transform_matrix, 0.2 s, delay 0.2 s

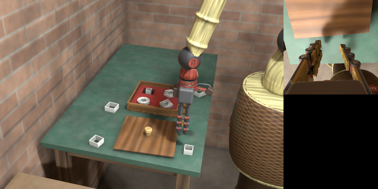R 362 176 881, 0 -1 -100, 14 -99 1, 45. Base. Camera 154 1202 1601, 30 -81 -50, -93 -36 2
matrix: 0.990 0.143 0.003 0.362 0.143 -0.990 -0.013 0.176 0.002 0.013 -1.000 0.881; gripper: 0.045
base: 0.000 0.000 0.000

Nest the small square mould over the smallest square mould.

matrix: 0.988 0.152 -0.002 0.323 0.152 -0.988 -0.008 0.225 -0.003 0.007 -1.000 0.868
